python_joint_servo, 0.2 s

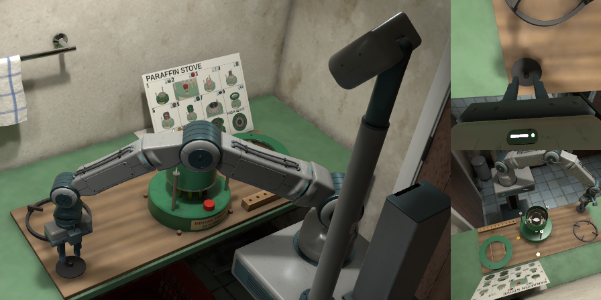R joints -56 64 -1 60 1 56 54, 435 554 72, 0 0 -100, 3 -100 0, 30. Torso joints 575. Base. Camera -630 977 1253, 62 -53 -58, -58 -81 12
arm.servo_j([-0.983, 1.111, -0.017, 1.055, 0.020, 0.971, 0.938])
arm.gripper.move(0.030)
torso.move(0.575)
base.move(0.000, 0.000, 0.000)

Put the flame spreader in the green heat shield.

arm.servo_j([-0.982, 1.134, -0.017, 1.055, 0.020, 0.950, 0.937])
